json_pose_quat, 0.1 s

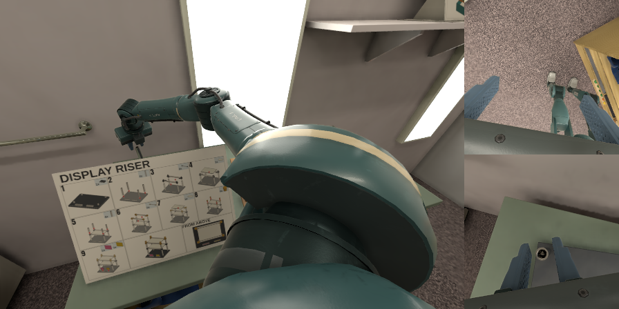R 679 -450 140, 48 -16 -86, -34 -94 -1, 30. L 415 339 300, 0 0 -100, 0 -100 0, 110. Base. Head -64 38. Camera 67 -78 568, 34 -71 -62, -90 -44 0
{"right": {"position": [0.679, -0.450, 0.140], "rotation": [0.041, 0.951, -0.166, 0.259], "gripper": 0.030}, "left": {"position": [0.415, 0.339, 0.300], "rotation": [0.000, 1.000, 0.000, 0.000], "gripper": 0.110}, "base": [0.000, 0.000, 0.000], "head": [-1.117, 0.669]}

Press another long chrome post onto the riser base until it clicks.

{"right": {"position": [0.666, -0.458, 0.174], "rotation": [0.042, 0.951, -0.168, 0.257]}}
